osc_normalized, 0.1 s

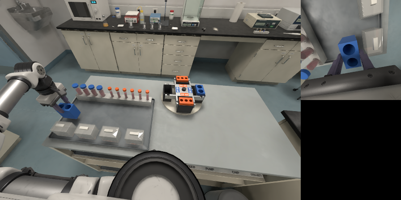R 558 494 125, 0 1 -100, -100 1 0, 46. Base. Head 6 50. Camera 246 8 610, 64 7 -77, 11 -99 0

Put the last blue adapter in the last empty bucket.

[0.006, -0.012, 0.096, 0.000, 0.000, 0.000, 0.35, 0.000, 0.000, 0.000, 0.000, 0.000]
